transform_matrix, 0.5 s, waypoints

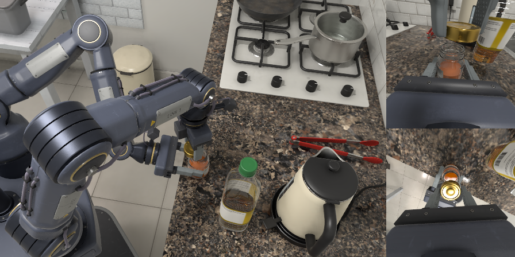R 452 -201 128, 0 0 -100, -22 -98 0, 51. L 472 -209 42, 73 -66 -17, -67 -74 0, 59. Camera 157 -594 869, 36 48 -80, 81 -58 2
right matrix: 0.975 -0.221 0.004 0.452 -0.221 -0.975 0.003 -0.201 0.003 -0.004 -1.000 0.128; gripper: 0.051
left matrix: 0.132 -0.669 0.731 0.472 -0.114 -0.743 -0.660 -0.209 0.985 0.004 -0.174 0.042; gripper: 0.059

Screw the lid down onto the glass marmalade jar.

right matrix: 0.975 -0.222 0.004 0.453 -0.222 -0.975 0.003 -0.202 0.003 -0.004 -1.000 0.127; gripper: 0.041
left matrix: 0.131 -0.670 0.731 0.471 -0.115 -0.743 -0.660 -0.209 0.985 0.003 -0.174 0.042; gripper: 0.049
